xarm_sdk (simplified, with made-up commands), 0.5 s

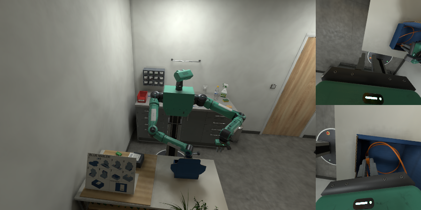R 530 143 930, -5 13 -99, 94 34 -1, 10. L 523 384 1141, -9 0 -100, 5 -100 0, 20. Base. Camera 1514 -89 2122, -87 -8 -49, -10 99 2
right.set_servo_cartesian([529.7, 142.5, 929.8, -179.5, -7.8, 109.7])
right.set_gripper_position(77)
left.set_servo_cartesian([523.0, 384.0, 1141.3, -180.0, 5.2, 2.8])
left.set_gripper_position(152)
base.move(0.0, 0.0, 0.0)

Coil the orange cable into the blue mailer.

right.set_servo_cartesian([533.7, 158.5, 904.6, -179.6, -9.7, 110.5])
right.set_gripper_position(0)
left.set_servo_cartesian([522.8, 384.1, 1141.3, -180.0, 5.2, 2.8])
base.move(0.0, 0.1, 0.0)
